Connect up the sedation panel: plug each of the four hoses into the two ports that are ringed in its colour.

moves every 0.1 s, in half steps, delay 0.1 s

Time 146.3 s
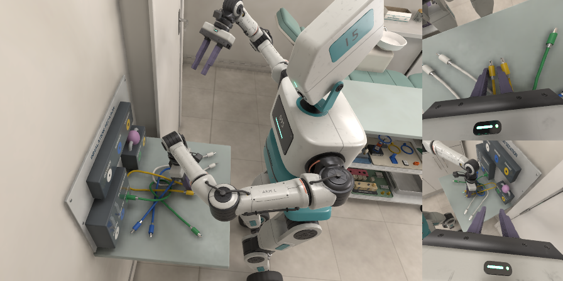C548 R504660480458577452424500566040e574658550 L505749404529595492476500403026e527676347

hold
hold
hold
hold
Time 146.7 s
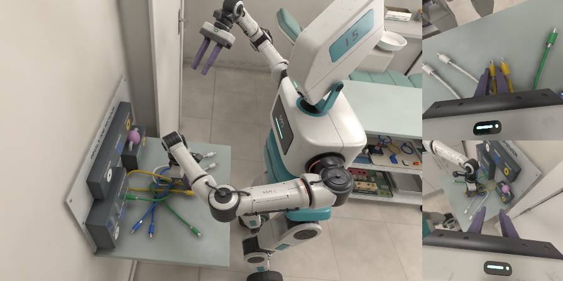C548 R504660480458577452424500565040e574658550 L505749404529595493476500403016e527676346

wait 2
L500496500
L500490500
L498478501500496500500
L496472505499490498500
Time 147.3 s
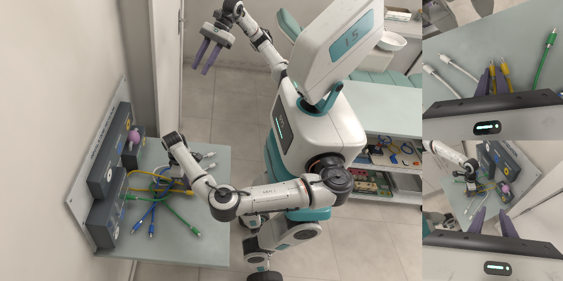C548 R504660480458577452424500566040e574658550 L505748404529595493476500403016e527675346

L495474511500482494500
L495478515500474492500
L492484521503466490500
L489490524503462489500
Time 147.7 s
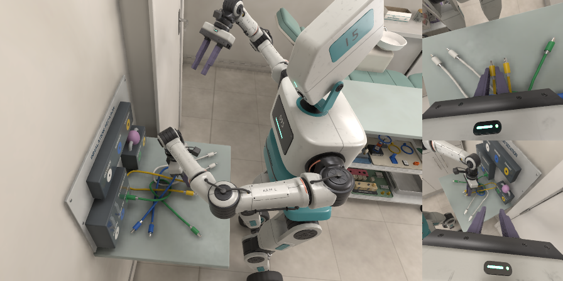C548 R504660480458577452424500566040e574658550 L504742406533594497490501401016e526673348

L488494526502458488500
L488494526502458488500
L486492525503458489500
L486490525503458489500
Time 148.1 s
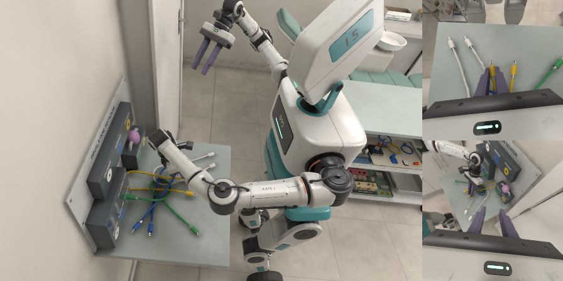C548 R504660480458577452424500566040e574658550 L501741411541591510521502402016e526675351

L486492525502458488500
L486492525502458488500
L486492525502458488500
L484492525503458489500
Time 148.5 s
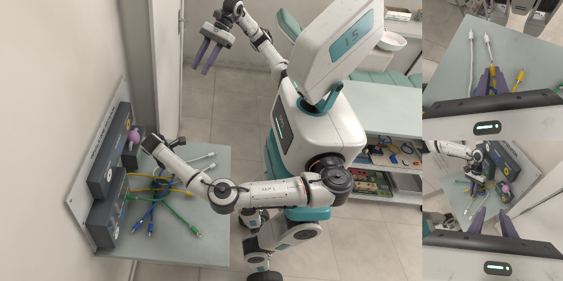C548 R504660480458577452424500566040e574658550 L499739417544586525551500414016e527676352

L482494526503460489500
L482494526502460488500
L484494526502458488500
L484496525503458489500
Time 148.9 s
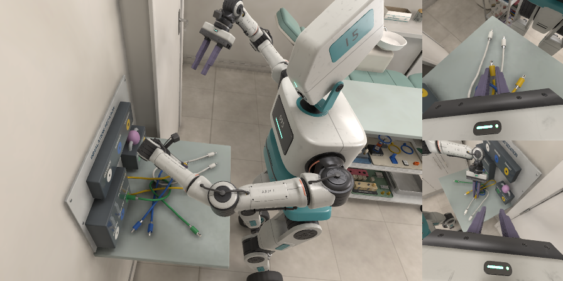C548 R504660480458577452424500566040e574658550 L495737423541582540575495434016e527678350

L482498524504458487500
L480496525502458486500
L482496526502458488500
L482496526502458488500
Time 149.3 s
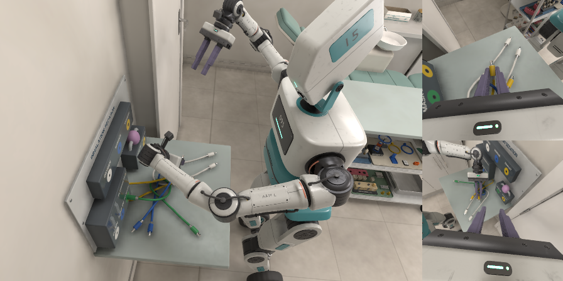C548 R504660480458577452424500566040e574658550 L491736428534577554591487461016e528680347

L480496523503458489500
L479496523503458489500
L480496523502458486500
L480496523502458486500
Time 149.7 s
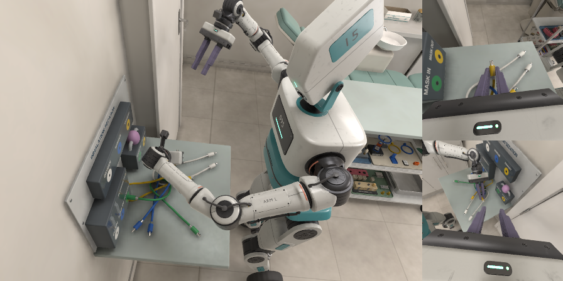C548 R504660480458577452424500565040e574658550 L487735434522574564597479491016e530683342

L479498523502458488500
L479498521502458488500
L479498521503458489500
L479498521504458487500
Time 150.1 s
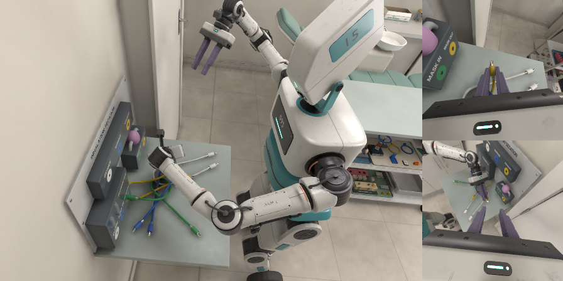C548 R504660480458577452424500566040e574658550 L482735439507571570593470521016e530684339

L479500521502458486500
L480502519502458488500
L480504519502456488500
L480506519502456486500
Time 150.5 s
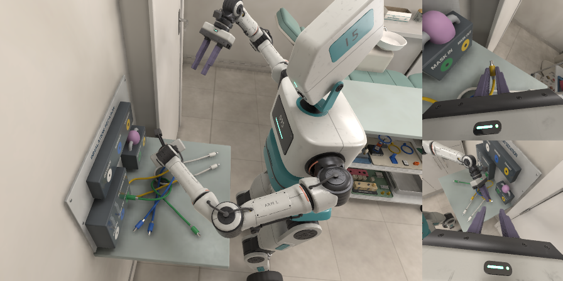C548 R504660480458577452424500566040e574658550 L477735443492570571578461548016e531683337

L480506519502458486500
L480506517502458488500
L480504517503458489500
L480506517504458487500
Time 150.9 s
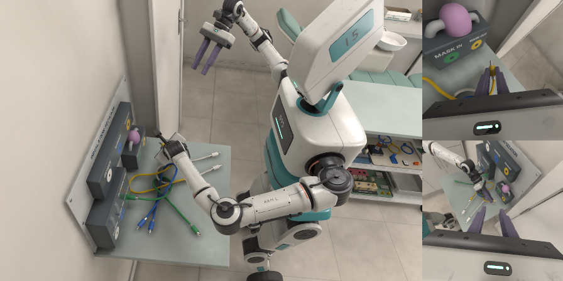C548 R504660480458577452424500566040e574658550 L473736447476571566555454569016e529681339

L480506517502458486500
L480506517502458486500
L479506515502460488500
L476506512501464490500
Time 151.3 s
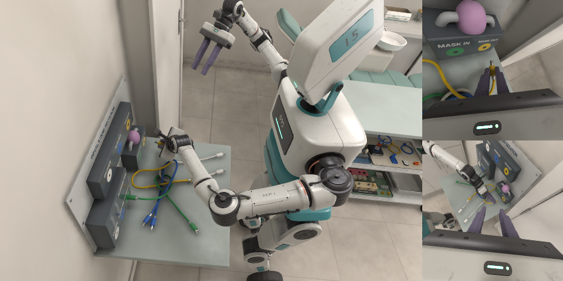C548 R504660480458577452424500566040e574658550 L469738451464573558527448581016e528679346

L470504510502474492500
L469502507502484494500
L476500503501490498500
L485500502
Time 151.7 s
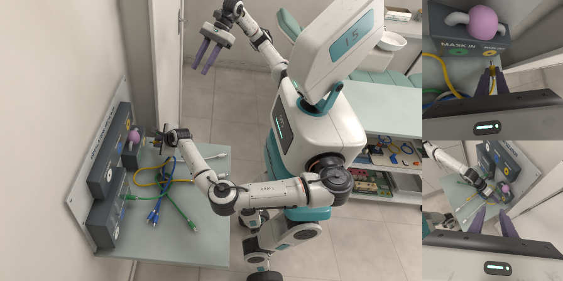C548 R504660480458577452424500566040e574658550 L462739453457575551507446584016e527680354

L492500500
hold
hold
L491500502499500498500
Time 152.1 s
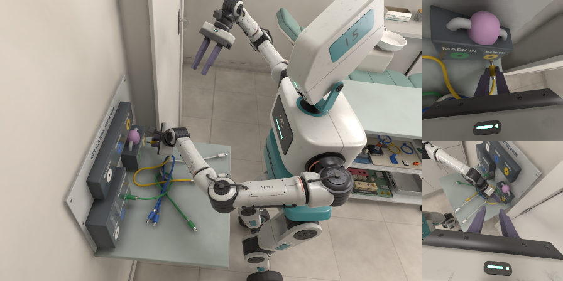C548 R504660480458577452424500565040e574658550 L460739453456574550506446584016e527679355

L481498501499500496500
L477498499
L478500498500498500500
L476498497501496502500
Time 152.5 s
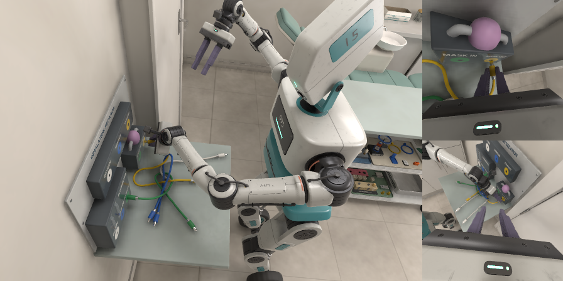C548 R504660480458577452424500566040e574658550 L457739453458576550505447584016e527679358

L468498495501496504500
L459496490500494506500
L456496485500492506500
L447494480499490510500
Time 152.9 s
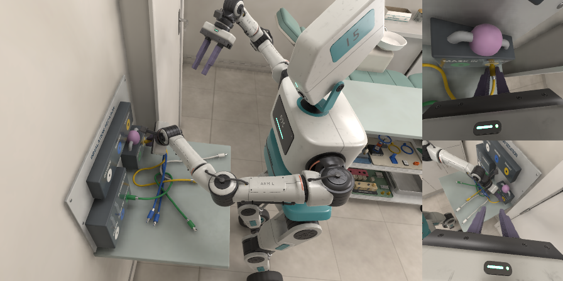C548 R504660480458577452424500566040e574658550 L455739454458576550504446584016e528679360

L440494478498488512500
L442496478
L450494479
L461496484500492508500
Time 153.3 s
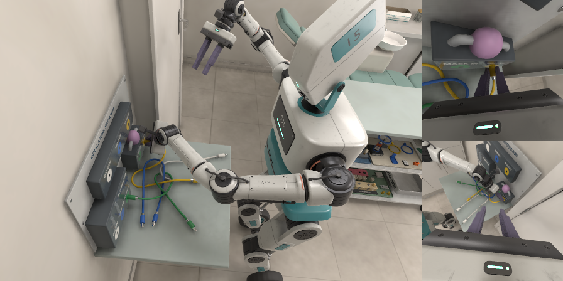C548 R505660480458577452424500566040e574658550 L453739454458576550504446584016e528679362

L478496491500496506500
L494498498499498502500
L510500503500502500500e498494493
L511500503e497492495
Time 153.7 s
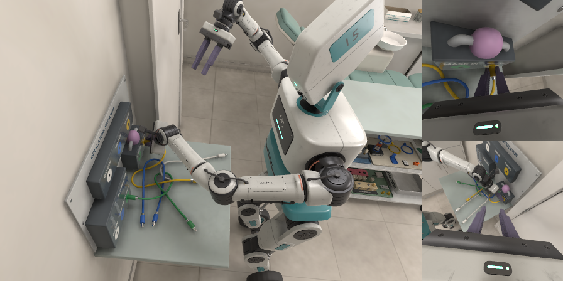C548 R504660480458577452424500565040e574658550 L453739454458576550504446584016e528679361

hold
L511500503
hold
L502498501500500500500
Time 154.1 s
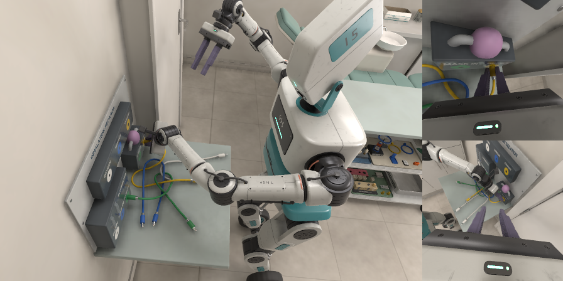C548 R503660480458577452424500565040e574658550 L453739454458575550505446584016e527678361

hold
hold
hold
L500500500
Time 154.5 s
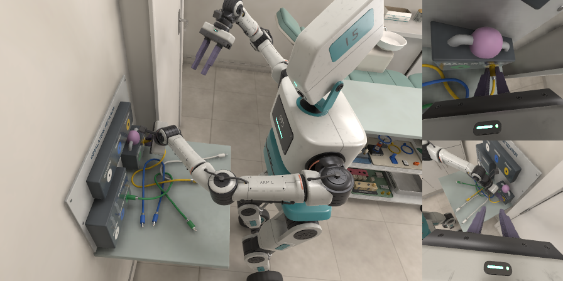C548 R504660480458577452424500566040e574658550 L453739454458575550505446584016e527678361

hold
hold
hold
L500500500500500500524
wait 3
